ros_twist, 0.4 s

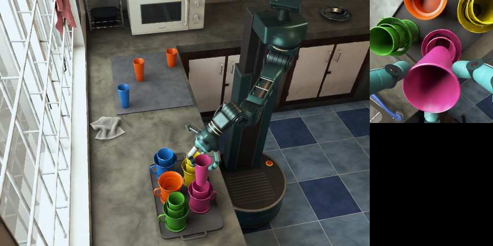R 503 -470 300, 4 -15 -99, -20 97 -16, 57, tips 0 -36 152, 32 18 152, -32 19 152. Base. Camera 1371 -740 1375, -70 16 -69, 21 98 1

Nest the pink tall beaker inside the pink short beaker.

twist: {linear: {x: -0.001, y: -0.001, z: -0.201}, angular: {x: 0.00, y: 0.00, z: 0.00}}
gripper: {position: 0.042}
thumb: {thumb_x: 0.000, thumb_y: 0.000, thumb_z: 0.000}
index: {index_x: 0.000, index_y: 0.000, index_z: 0.003}
middle: {middle_x: 0.000, middle_y: 0.000, middle_z: -0.002}
cmd_vel: {linear: {x: 0.000, y: 0.000}, angular: {z: 0.000}}
